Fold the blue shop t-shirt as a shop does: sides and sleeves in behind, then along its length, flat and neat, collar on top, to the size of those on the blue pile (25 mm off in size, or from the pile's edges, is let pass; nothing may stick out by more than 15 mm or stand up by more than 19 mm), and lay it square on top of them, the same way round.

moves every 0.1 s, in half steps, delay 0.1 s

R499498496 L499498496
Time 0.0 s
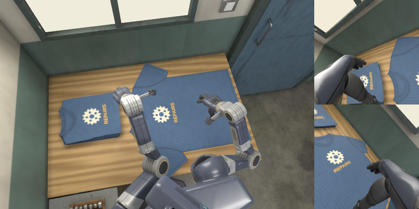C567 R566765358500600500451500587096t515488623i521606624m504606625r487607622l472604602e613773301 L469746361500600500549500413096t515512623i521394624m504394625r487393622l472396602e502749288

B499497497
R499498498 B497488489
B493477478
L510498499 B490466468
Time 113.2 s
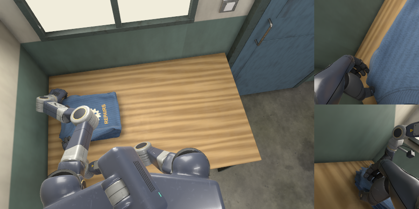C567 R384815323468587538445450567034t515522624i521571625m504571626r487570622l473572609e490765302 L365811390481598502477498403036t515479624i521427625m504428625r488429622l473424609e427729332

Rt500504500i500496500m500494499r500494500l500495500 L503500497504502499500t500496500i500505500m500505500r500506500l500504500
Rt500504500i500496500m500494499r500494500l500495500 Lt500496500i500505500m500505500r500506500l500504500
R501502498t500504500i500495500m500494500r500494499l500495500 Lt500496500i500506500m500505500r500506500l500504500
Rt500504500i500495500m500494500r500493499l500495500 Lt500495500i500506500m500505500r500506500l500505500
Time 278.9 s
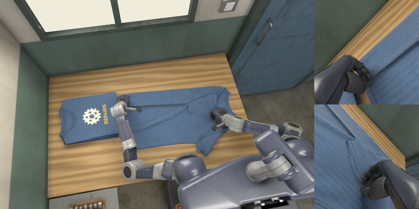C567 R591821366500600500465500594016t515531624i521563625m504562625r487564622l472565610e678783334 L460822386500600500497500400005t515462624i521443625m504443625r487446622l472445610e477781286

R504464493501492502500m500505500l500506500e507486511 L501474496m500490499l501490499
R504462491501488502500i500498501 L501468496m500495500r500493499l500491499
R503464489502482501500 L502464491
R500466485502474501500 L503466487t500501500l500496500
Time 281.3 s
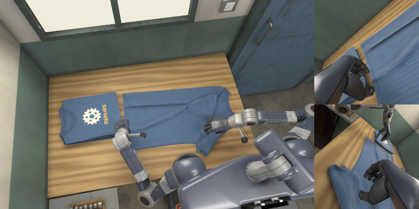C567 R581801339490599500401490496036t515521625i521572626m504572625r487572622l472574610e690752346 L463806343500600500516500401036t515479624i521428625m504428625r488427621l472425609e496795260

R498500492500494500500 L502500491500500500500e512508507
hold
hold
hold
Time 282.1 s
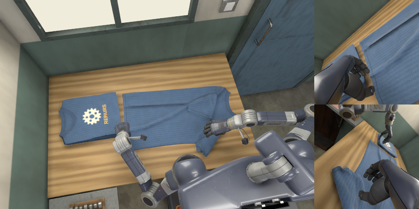C567 R581802335489599498401489491036t515521625i521572626m504572625r487572622l472574610e689751344 L464807338500600499517499401036t515479624i521428625m504428625r488427621l472425609e499796258

B459501502
B469502501
R500502508 B485501500
hold
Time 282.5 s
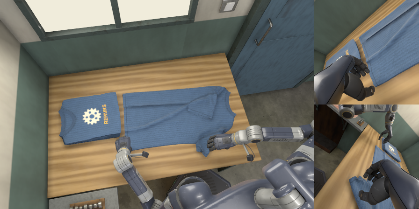C567 R583800316489599500401489491036t515521625i521572626m504572625r487572622l472574610e691751328 L466805319500600500517500402036t515479624i521428625m504428625r488427621l472425609e502797241

hold
hold
hold
hold
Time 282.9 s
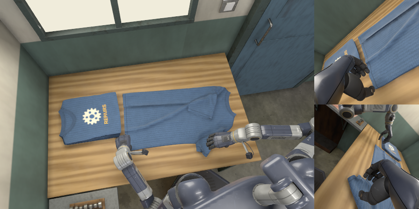C567 R583801319489599499401489491036t515521625i521572626m504572625r487572622l472574610e691751328 L466806322500600499517499401036t515479624i521428625m504428625r488427621l472425609e502796241

hold
hold
hold
hold
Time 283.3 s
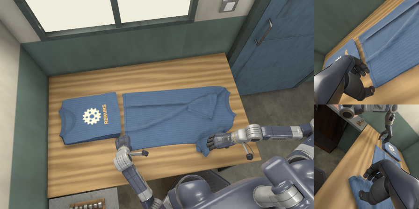C567 R583801318489599499401489491036t515521625i521572626m504572625r487572622l472574610e691751328 L466806321500600499517499401036t515479624i521428625m504428625r488427621l472425609e502796241

R499500496500502500500 L501500498
R496500493499504498500 L501502498e509508510
R493504489501508496500 L502508499500502500500e516512514
R489508488501512496500 L502512501e516510512
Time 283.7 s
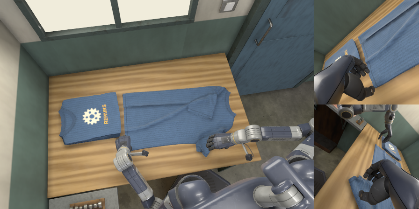C567 R582801318490600499401490493036t515521625i521572626m504572625r487572622l472574610e691752328 L466807321500600500517499401036t515479624i521428625m504428625r488427621l472425609e503797242

R486512487499516496500 L502516499500504500500e518510512
R486516487499518496500 L502518499e520512511
R488520487500520494500 L502518499501504502500e520512511
R491522488500520494500 L502516501501504502500e517510510
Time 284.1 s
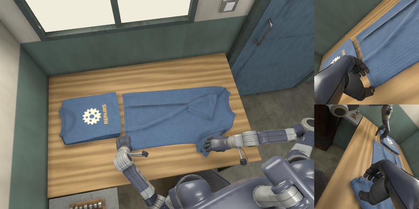C567 R579805315494600500400494506036t515521625i521572626m504572625r487572622l472574610e686758330 L466811321500600499514499401036t515479624i521428625m504428625r488427621l472425609e507800245

R492524492500518494500 L502518501502504499500e517508510
R492526494500518494500 L502518499e518508512
R497530495501516496500 L504518499500504500500e518508512
R499530496501512496500 L504516501e515508511
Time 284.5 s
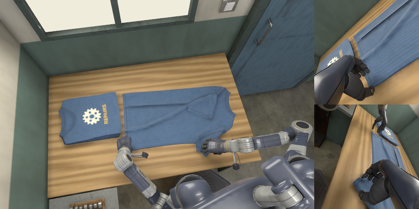C567 R578811314499600500402499521036t515521625i521572626m504572625r487572622l472574610e679769329 L466815322500600500511500401036t515479624i521428625m504428625r488427621l472425609e512802248

R501532498 L504516501500504500500e515506511
R502532499500502500500 L502514499e513506509
R502524499 L502510499501502502500e511504510
R501514498 Le508504508
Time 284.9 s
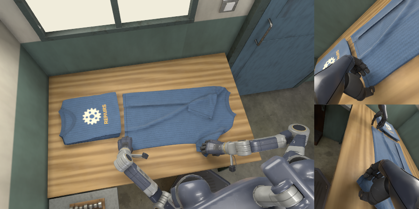C567 R578817314500600500403500524036t515521625i521572626m504572625r487572622l472574610e679771327 L467818322500600500509500400036t515479624i521428625m504428625r488427621l472425609e514803249

L502500499
hold
hold
R499500498 L501500498
R499504498 L501504498
